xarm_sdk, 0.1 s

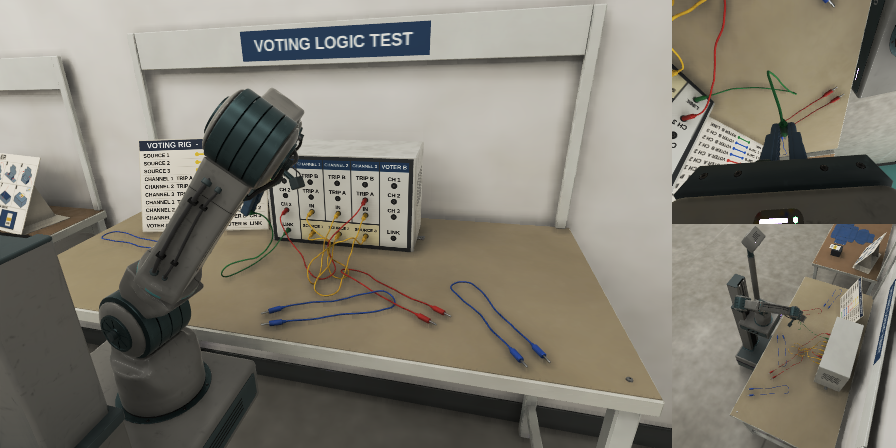R 410 -18 205, 9 50 -86, -98 19 1, 10. Base. Camera -413 -493 544, 88 28 -39, 29 -96 -4
arm.set_servo_cartesian([409.9, -17.8, 204.8, 179.6, 30.6, -101.2])
arm.set_gripper_position(81)
base.move(0.0, 0.0, 0.0)

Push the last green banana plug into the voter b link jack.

arm.set_servo_cartesian([434.2, -72.8, 200.5, 179.4, 30.4, -115.3])
arm.set_gripper_position(3)
base.move(0.1, 0.0, 0.0)
